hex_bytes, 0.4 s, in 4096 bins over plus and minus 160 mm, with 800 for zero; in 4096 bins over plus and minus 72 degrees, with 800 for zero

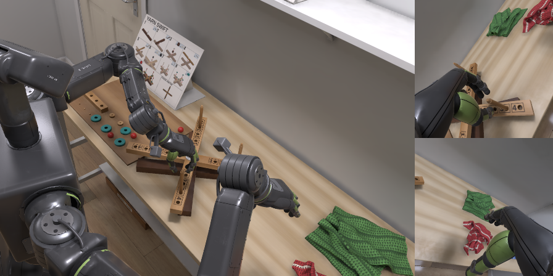R 189 657 480, 0 100 0, 89 0 45, 96, tips 15 -12 123, 21 106 124, 4 106 125, -13 107 122, -28 104 102. L -4 820 748, 2 100 0, -98 2 -22, 25, tips 15 -27 125, 24 -67 126, 6 -67 125, -10 -40 65, -21 -39 59. Base. Camera 1023, 6 67 74, 100 -9 0

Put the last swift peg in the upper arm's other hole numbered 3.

80080080080080080000080080080080080080080080080080080080080080080050E8D26B58027FA740BBD800800800800800800800800800800800800800800800800800800
